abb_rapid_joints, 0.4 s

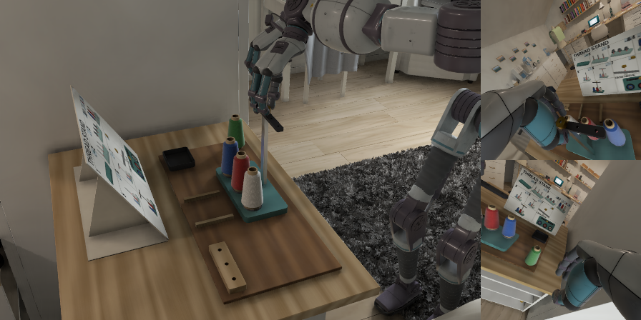R joints 53 106 -63 140 37 -53 86, 435 -483 202, 1 0 -100, 92 -39 1, 31, tips 22 32 153, 33 84 155, 9 84 154. L joints 107 3 -97 99 49 -104 116, 657 -204 267, 14 5 -99, -91 -38 -14, 29, tips 22 -33 153, 33 -82 155, 9 -82 154. Torso joints 520. Camera 1340 646 807, -49 -68 -54, -81 58 0
T_ROB_R: MoveAbsJ [53.2,106.5,-62.6,139.7,36.7,-52.6,85.8], vmax, fine, tool0;
T_ROB_R: g_MoveTo 31.1;
T_ROB_R: Set_thumb [21.5,32.2,153.1];
T_ROB_R: Set_index [33.5,83.9,154.8];
T_ROB_R: Set_middle [9.4,83.5,154.1];
T_ROB_L: MoveAbsJ [107.2,2.9,-97.3,98.5,48.7,-103.9,116.1], vmax, fine, tool0;
T_ROB_L: g_MoveTo 28.5;
T_ROB_L: Set_thumb [21.6,-33.3,153.0];
T_ROB_L: Set_index [33.4,-82.1,154.7];
T_ROB_L: Set_middle [8.9,-82.3,154.3];
Set_torso [519.9];

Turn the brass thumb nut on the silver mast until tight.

T_ROB_R: g_MoveTo 31.4;
T_ROB_R: Set_thumb [21.8,32.3,153.1];
T_ROB_R: Set_index [33.4,84.0,154.8];
T_ROB_R: Set_middle [9.4,83.6,154.1];
T_ROB_L: MoveAbsJ [107.2,3.1,-97.5,98.9,48.4,-103.3,115.4], vmax, fine, tool0;
T_ROB_L: g_MoveTo 20.1;
T_ROB_L: Set_thumb [21.1,-38.4,153.2];
T_ROB_L: Set_index [33.2,-81.3,154.3];
T_ROB_L: Set_middle [8.9,-76.4,154.8];
